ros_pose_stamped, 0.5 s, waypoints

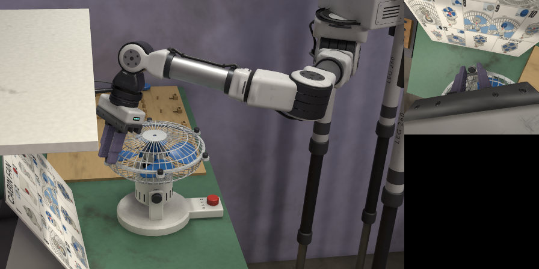R 873 16 207, 33 5 -94, 17 -99 0, 24. Base. Camera 1358 1205 930, -46 -76 -46, -87 50 4
pose: {position: {x: 0.8729, y: 0.0160, z: 0.2073}, orientation: {x: -0.982, y: -0.083, z: -0.171, w: 0.012}}
gripper: {position: 0.0235}
base: {forward: 0.0000, left: 0.0000, turn_left: 0.000}

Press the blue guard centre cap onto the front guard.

pose: {position: {x: 0.8715, y: 0.0135, z: 0.2327}, orientation: {x: -0.982, y: -0.079, z: -0.170, w: 0.011}}
base: {forward: 0.0001, left: 0.0000, turn_left: 0.000}
